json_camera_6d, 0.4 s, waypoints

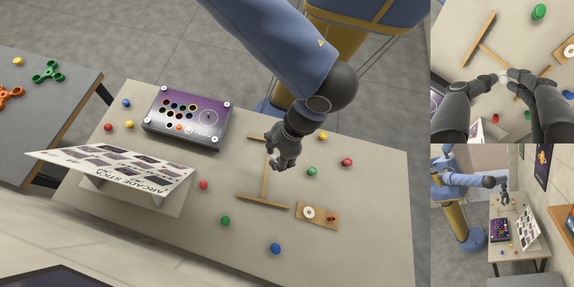R 201 41 671, 1 40 92, 36 86 -37, 17, tips 0 -20 176, 15 19 177, -15 20 178. Base. Camera 765, -1 -40 -92
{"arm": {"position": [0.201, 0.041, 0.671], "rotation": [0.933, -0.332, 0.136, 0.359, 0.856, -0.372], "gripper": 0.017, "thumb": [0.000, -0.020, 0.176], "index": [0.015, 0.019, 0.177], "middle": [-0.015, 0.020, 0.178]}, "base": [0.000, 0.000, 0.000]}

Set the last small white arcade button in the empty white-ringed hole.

{"arm": {"position": [0.066, -0.011, 0.695], "rotation": [0.989, -0.140, 0.049, 0.148, 0.912, -0.383], "gripper": 0.002, "thumb": [0.000, -0.015, 0.174], "index": [0.015, 0.014, 0.176], "middle": [-0.015, 0.015, 0.176]}, "base": [0.000, 0.000, 0.000]}
